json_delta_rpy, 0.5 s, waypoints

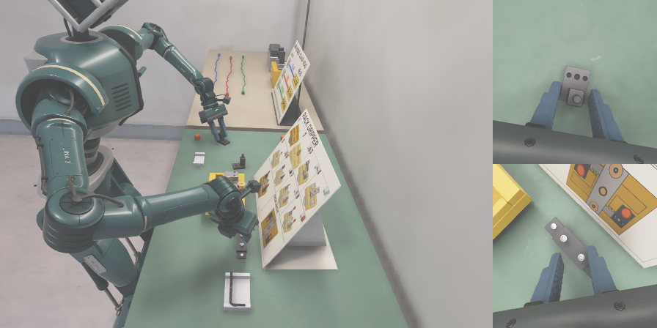R 454 -253 51, 21 37 -90, 86 -51 -1, 30. L 370 351 26, 34 -29 -89, -66 -75 -1, 35. Base. Camera 435 -957 705, 3 85 -53, 100 -1 5

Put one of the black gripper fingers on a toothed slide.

{"right": {"position": {"x": 0.1, "y": -0.3, "z": 0.1}}, "left": {"position": {"x": 0.3, "y": 0.0, "z": 0.7}, "grip": 0.00}}
